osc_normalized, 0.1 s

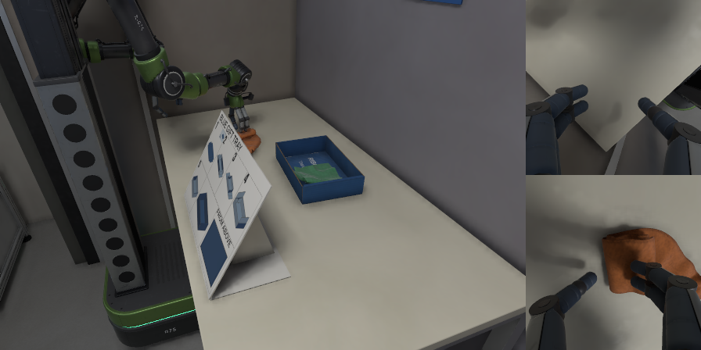R 441 61 39, 5 -17 -98, 28 -94 17, 44, tips 0 -31 145, 12 31 147, -12 30 146. L 189 205 112, 37 4 -93, -78 -52 -34, 66, tips 0 42 146, 12 -41 146, -12 -41 147. Base. Camera 156 -1223 625, 24 81 -53, 95 -30 -4

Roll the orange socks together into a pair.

[0.004, -0.008, -0.027, 0.000, 0.000, 0.000, 0.30, 0.000, 0.000, 0.000, 0.000, 0.000, 0.000, 0.000, 0.000, 0.000, 0.000, 0.000, 0.000, 0.000, 0.000, 0.000, -0.06, 0.000, 0.000, 0.000, 0.000, 0.000, 0.000, 0.000, 0.000, 0.000, 0.000, 0.000, 0.000]
